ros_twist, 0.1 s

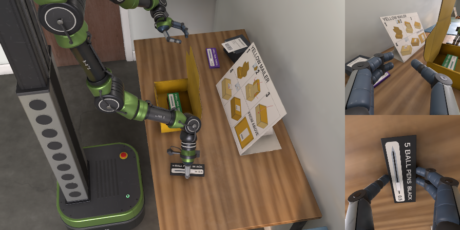R 433 -322 17, 1 0 -100, 21 98 0, 52, tips 0 -35 146, 12 34 147, -12 34 147. L 518 297 196, 65 -74 -19, -76 -63 -17, 35, tips 0 26 146, 12 -26 147, -12 -25 147. Base. Camera 230 -1137 1445, 10 61 -79, 99 -16 0

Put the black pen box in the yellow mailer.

right_twist: {linear: {x: -0.002, y: 0.002, z: 0.020}, angular: {x: 0.00, y: 0.00, z: 0.00}}
right_gripper: {position: 0.036}
right_thumb: {thumb_x: 0.000, thumb_y: 0.048, thumb_z: -0.013}
right_index: {index_x: 0.000, index_y: -0.028, index_z: -0.005}
right_middle: {middle_x: 0.000, middle_y: -0.023, middle_z: -0.004}
left_twist: {linear: {x: 0.000, y: 0.000, z: 0.000}, angular: {x: 0.00, y: 0.00, z: 0.00}}
left_gripper: {position: 0.035}
left_thumb: {thumb_x: 0.000, thumb_y: 0.000, thumb_z: 0.000}
left_index: {index_x: 0.000, index_y: 0.000, index_z: 0.000}
left_middle: {middle_x: 0.000, middle_y: 0.000, middle_z: 0.000}
cmd_vel: {linear: {x: 0.000, y: 0.000}, angular: {z: 0.00}}
